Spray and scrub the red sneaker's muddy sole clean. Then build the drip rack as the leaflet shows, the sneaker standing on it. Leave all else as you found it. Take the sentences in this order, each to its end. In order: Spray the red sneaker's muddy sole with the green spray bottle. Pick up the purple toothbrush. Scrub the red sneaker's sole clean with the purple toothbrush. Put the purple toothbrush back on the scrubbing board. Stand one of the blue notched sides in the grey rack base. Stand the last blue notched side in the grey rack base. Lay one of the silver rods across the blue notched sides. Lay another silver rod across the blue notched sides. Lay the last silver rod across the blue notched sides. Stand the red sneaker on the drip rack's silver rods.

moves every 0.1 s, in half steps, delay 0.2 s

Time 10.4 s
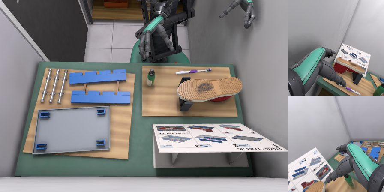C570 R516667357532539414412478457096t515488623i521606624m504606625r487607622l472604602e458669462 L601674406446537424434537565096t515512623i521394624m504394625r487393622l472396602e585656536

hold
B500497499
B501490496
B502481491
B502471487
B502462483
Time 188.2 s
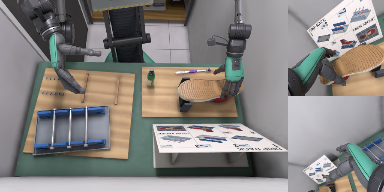C570 R461631314590530470462529412096t515488623i521604625m504606625r487607622l472602604e412684391 L581692334493599492486507599096t515511624i521396625m504396626r488396622l472397603e596652445

L499526498
L498516499501500498500
hold
hold
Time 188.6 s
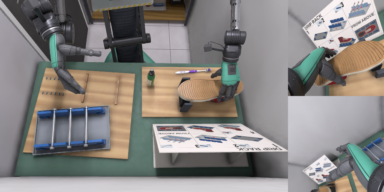C570 R461631314590530470462529412096t515488623i521604625m504606625r487607622l472602604e412684391 L580698333493599492486507599096t515511624i521396625m504396626r488396622l472397603e594654445

hold
Lt500493501i500505501m500504500r500504500l500504502
hold
Lt500494500i500505500r500504500l500504502
Lt500496500i500504500m500504500r500504500l500505502
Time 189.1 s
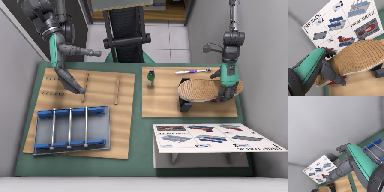C570 R461631314590530470462529412096t515488623i521604625m504606625r487607622l472602604e412684391 L580699333494599492486507599094t515507624i521399626m504397626r488398622l472400605e594655445

Lt500496500m500504500r500504500l500505502
Lt500494500i500504500m500504500r500504500l500505502
Li500504500m500504500r500505500l500504501
Lt500495500m500504500r500505500l499500500
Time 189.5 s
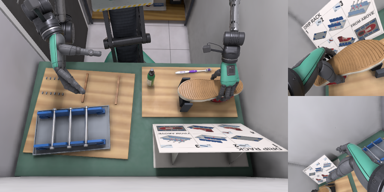C570 R461631314590530470462529412096t515488623i521604625m504606625r487607622l472602604e412684391 L580699333494599492486507599081t515500624i521405626m504403626r488403622l473409609e594655445

Lt500501500i500503500m500504500r500505500
Li500504500m500504500r500505500
Lt499500500m500505500r500505500
Li500498500m500505500r500505500
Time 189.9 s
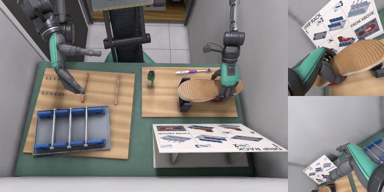C570 R461631314590530470462529412096t515488623i521604625m504606625r487607622l472602604e412684391 L580699333494599492486507599077t516500624i521408626m504407626r488408622l473411609e594655445

Lm500505500r500505500
Lm500501500r500499500
Lt500485501i500507500m500503499r500501500l500499500
Lt501470499i500515500m500506499r500503500
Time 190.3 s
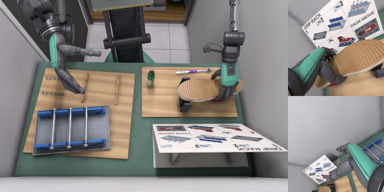C570 R461631314590530470462529412096t515488623i521604625m504606625r487607622l472602604e412684391 L580699333494599492486507599077t516501624i521407626m504412626r488412622l473411609e594655445

Lt502460495i500521499m500510498r500505500l500501500
Li500518500m500511499r500506500l500501500
Li500520499m500513499r500506500l500501500
Li500521499r500507500l500502501
